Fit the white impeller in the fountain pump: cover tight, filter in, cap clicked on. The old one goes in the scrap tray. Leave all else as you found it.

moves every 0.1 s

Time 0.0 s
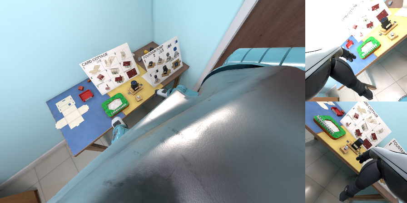C563 R518669342500600500431500572096t515488623i521606624m504606625e588595283 L461649287500600500569500428096t515512623i521394624m504394625e451609201

hold
R499494504500496500500t500506501i500494501m500494500 L493500496500503500500
R496483509500491500500t500511501i500489501m500488500 L483499490500507500500
R492470517500484500500t500511501i500488501m500488500 L470499482500510500500
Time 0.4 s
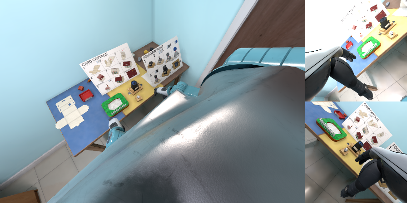C563 R517665344500600500425500566086t515496624i521596626m504598625e590593288 L457649285500600500564500423096t515512623i521394624m504394625e447609198

R489460522500479500500t500511500i500490500m500488500 L460499475500512500500
R487453525500476500500t500505501i500498500m500499500 L455498467500509500500e456487460
R484451525499476500500t500515500i500491500m500496500 L456498462500504500500e461483457
R483450524499477500500t500501500i500501500m500499500 L461499457500499500500e471481455
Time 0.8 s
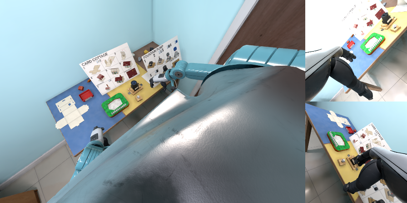C563 R512648353501600500409500541070t515506625i521589626m504592625e595576314 L441648272500600500556500417096t515512623i521394624m504394625e431604182

R482449523499479501500t500508500i500495500m500495500 L467499453500494500500e481479454
R480449522500480501500t500496500i500501500m500498500 L473499450500490500500e488477453
R478449521500481500500 L479500447500489500500e492474453
R477449520499483500500 L485501444499490500500
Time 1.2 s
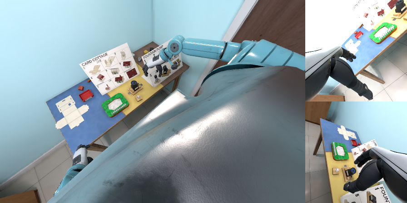C563 R502624364501600500400500509066t515507625i521588626m504588625e590565329 L428648248500600500566500425096t515512623i521394624m504394625e424594162

R476449519499486501500 L489501443499492500500
R476449517500491501500 L491501443
R475449516500496500500 L494502442500500501500
R475449515500503500500 L496503442500504501500
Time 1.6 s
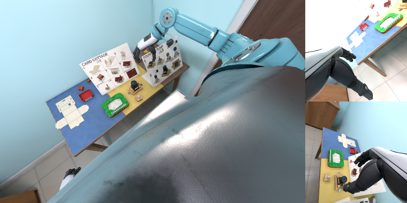C563 R494604370500600500400500497067t515506625i521588626m504588625e578565337 L424649227500600500570500428096t515512623i521394624m504394625e420576143

R476450514500511500500 L497504443500508500500
R480457511500515500500 L497505443500513500500
R485467508500515500500 L498506443499516500500
R492480505500511500500 L499510451499517499500
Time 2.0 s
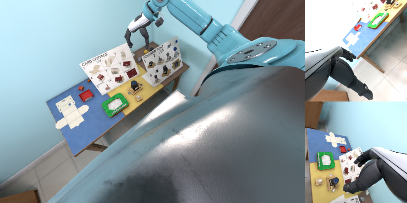C563 R485585375500600500402500518067t515506625i521588626m504588625e569562343 L423651200499600500554500416096t515512623i521394624m504394625e410551138

R497492502 L499515462500517499500
R500499500500502500500 L499525475500512500500
R500500500 L500537489499506500500e518526492
L500547498e528541492
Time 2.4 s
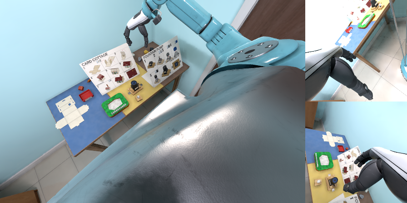C563 R484584375500600500402500521067t515506625i521588626m504588625e568562343 L423664191500600500540500409096t515512623i521394624m504394625e411552137

L500553501e532547496
L501548500e529542500
L500537500
L500522500
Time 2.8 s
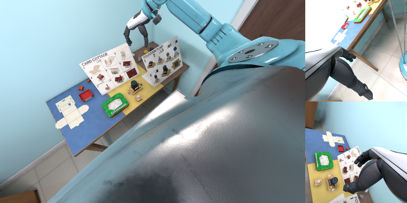C563 R484584375500600500402500521067t515506625i521588626m504588625e568562343 L423682191500600500540500409096t515512623i521394624m504394625e423569136

L500509500
hold
hold
hold
B502503497
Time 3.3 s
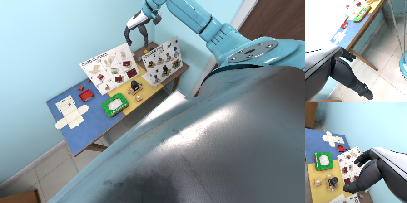C563 R484584375500600500402500521067t515506625i521588626m504588625e568562343 L423683191500600500541500409096t515512623i521394624m504394625e424571137

B506510490
B512520481
B518529471
B524538463
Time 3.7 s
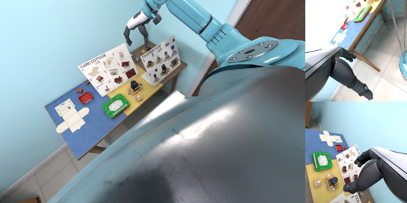C563 R484584375500600500402500521067t515506625i521588626m504588625e567562343 L423683191500600500541500409096t515512623i521394624m504394625e423571137

B528544456
B532549451
B534552448
B535554446
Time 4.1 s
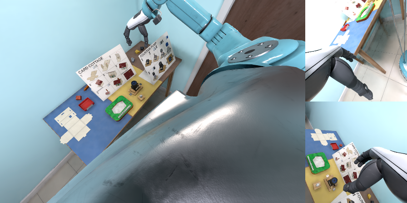C563 R484584375500600500402500521067t515506625i521588626m504588625e568562343 L423683191500600500541500409096t515512623i521394624m504394625e424571137

B535553446
B534551448
B531547453
B527542458
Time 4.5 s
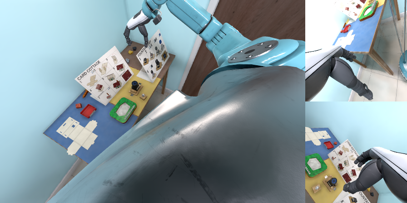C563 R484584375500600500402500521067t515506625i521588626m504588625e569562345 L423683191500600500541500409096t515512623i521394624m504394625e429571136

B522535465
B516527473
B510517482
B505508492
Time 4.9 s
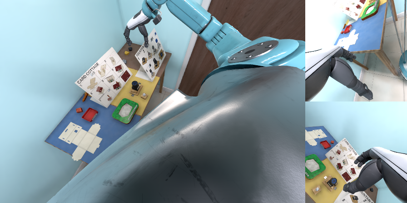C563 R485584375500600500402500521067t515506625i521588626m504588625e569562344 L424683191500600500541500409096t515512623i521394624m504394625e425571137

L502499501
hold
hold
hold
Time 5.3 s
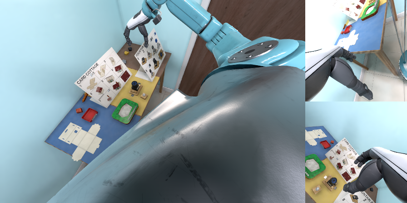C563 R484584375500600500402500521067t515506625i521588626m504588625e568562343 L423683191500600500541500409096t515512623i521394624m504394625e424571137

hold
hold
hold
hold
R500501500 L500501500
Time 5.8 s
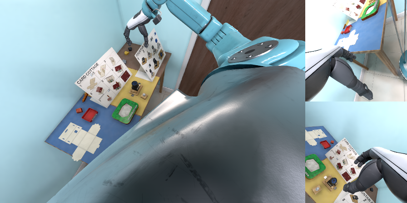C563 R484584375500600500402500521067t515506625i521588626m504588625e568562343 L423683191500600500541500409096t515512623i521394624m504394625e424571137

R500504500e500504500 L500504500e502504499
R500508500e500509500 L500508500e504508498
R500511500e499512500 L500511500e504512498
R500514500e500515501 L500514500e504514498
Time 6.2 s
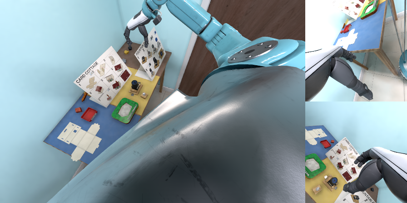C563 R484584375500600500402500521067t515506625i521588626m504588625e568561343 L423683191500600500540500409096t515512623i521394624m504394625e425571136

R500518500e500518501 L500517500e504518498
R500521500e500521501 L500520500e504521498
R500523500e500523500 L500523500e505524499
R500526500e501523500 L500527500e507526500
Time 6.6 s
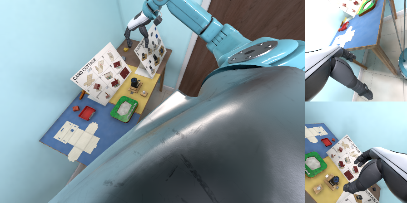C563 R485585375500600500402500521067t515506625i521588626m504588625e568561343 L424684190500600500541500409096t515512623i521394624m504394625e428570135

R500526500e501523500 L500526499e507526500
R500525500e500523500 L501524499e505524500
R500522500e500521501 L500522500e503521500
R500521500e500520501 L500521500e502521500
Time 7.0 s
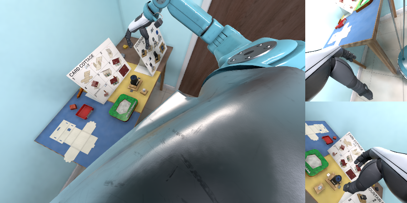C563 R486586374500600500402500521067t515506625i521588626m504588625e570561342 L425685190500600500541500409096t515512623i521394624m504394625e431572134

R500521500e500521501 L500521500e502521500
R500521500e500521501 L500521500e503521500
R500520500e500520501 L500520500e502520500
R500519500e500519502 L500519500e501519500
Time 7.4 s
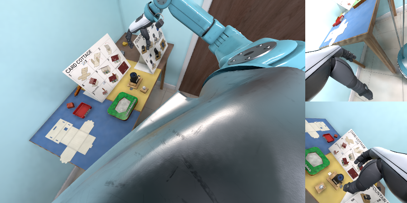C563 R486586373500600500402500521067t515506625i521588626m504588625e571561341 L426685189500600500541500409096t515512623i521394624m504394625e433572133

R500520500e500520502 L500519500e501519500
R500521500e500521502 L500521500e502521500
R500523500e500522502 L500523500e502522501
R500522500e500521502 L500522500e501522501
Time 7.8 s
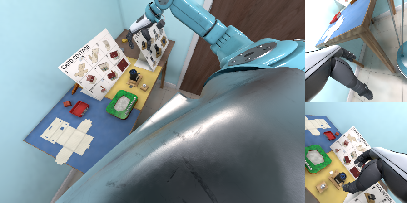C563 R487586372500600500402500521067t515506625i521588626m504588625e572562341 L427685188500600500541500409096t515512623i521394624m504394625e434573132

R500521500e500521502 L500520500e500520501
R500522500e500521502 L500522500e501521501
R500523500e500521502 L500522500e501521501
R500521500e500520502 L500521500e500520501
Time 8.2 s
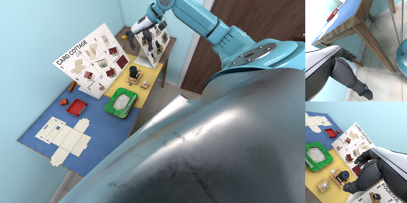C563 R489586370500600500402500521067t515506625i521588626m504588625e574561340 L428684186500600500541500409096t515512623i521394624m504394625e436571131

R500520500e500519502 L500520500e500519501
R500522500e500520502 L500522499e500520502
R500522501e500520502 L500521499e499520502
R500520501e500519503 L500520500e498519502
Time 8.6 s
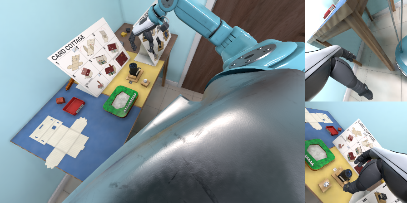C563 R491586369500600500402500521067t515506625i521588626m504588625e576561339 L430685184500600500541500409096t515512623i521394624m504394625e438571130

R500521500e501519503 L500521500e499520502
R500522499e501520503 L500522500e498521503
R500521500e500520503 L500521500e497520502
R500522500e501520503 L500522500e497521503
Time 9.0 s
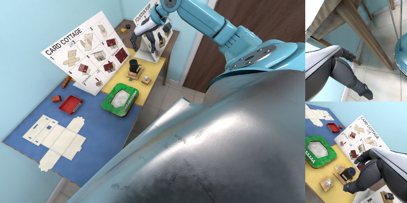C563 R493586367500600500402500521067t515506625i521588626m504588625e579559338 L432684182500600500541500409096t515512623i521394624m504394625e439570129

R500523500e501520503 L500523500e496521503
R500524500e501521503 L500523500e496521504
R500523500e501520503 L500522500e495521504
R500522500e501519503 L500522500e495521504
